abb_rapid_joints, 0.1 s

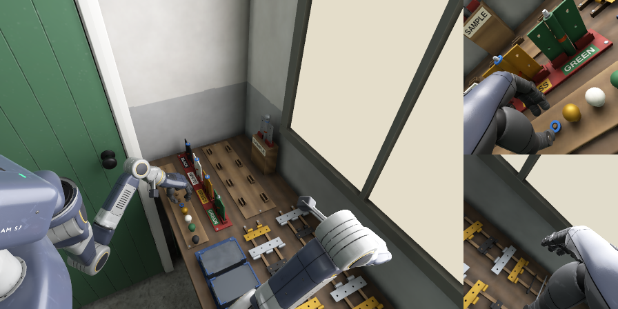R joints -10 68 15 87 -15 -115 -11, 582 -199 1170, 0 0 -100, 100 0 0, 96, tips 15 -12 123, 21 106 124, 4 106 125, -13 107 122, -28 104 102. L joints 82 19 -47 105 40 -86 -35, 423 381 906, 4 -1 -100, -98 18 -4, 26, tips 15 -26 125, 24 -68 126, 6 -67 126, -10 -40 66, -21 -39 60. Torso joints 620. Base. Camera 199 -311 1749, 42 63 -66, 83 -55 0
T_ROB_R: MoveAbsJ [-10.0,67.6,14.6,86.6,-14.8,-114.7,-11.2], vmax, fine, tool0;
T_ROB_R: g_MoveTo 96.0;
T_ROB_R: Set_thumb [15.0,-12.1,123.1];
T_ROB_R: Set_index [21.1,105.7,124.2];
T_ROB_R: Set_middle [4.0,106.3,125.3];
T_ROB_R: Set_ring [-12.5,106.7,121.6];
T_ROB_R: Set_little [-28.1,104.4,102.2];
T_ROB_L: MoveAbsJ [82.1,18.9,-46.9,105.4,39.7,-85.7,-34.8], vmax, fine, tool0;
T_ROB_L: g_MoveTo 26.5;
T_ROB_L: Set_thumb [14.5,-26.1,124.6];
T_ROB_L: Set_index [24.0,-67.9,125.6];
T_ROB_L: Set_middle [6.1,-67.3,125.7];
T_ROB_L: Set_ring [-9.5,-40.1,65.6];
T_ROB_L: Set_little [-20.9,-39.2,59.6];
Set_torso [620.3];
Set_base [0.0,0.0,0.0];

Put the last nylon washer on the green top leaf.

T_ROB_R: Set_thumb [14.9,-12.0,123.1];
T_ROB_L: MoveAbsJ [82.5,18.3,-46.9,104.7,39.6,-85.7,-36.0], vmax, fine, tool0;
T_ROB_L: g_MoveTo 26.3;
T_ROB_L: Set_thumb [14.8,-26.6,124.6];
T_ROB_L: Set_middle [6.1,-67.4,125.6];
T_ROB_L: Set_ring [-9.6,-40.5,65.9];
T_ROB_L: Set_little [-20.7,-39.3,59.6];
Set_base [0.0,-0.1,0.0];
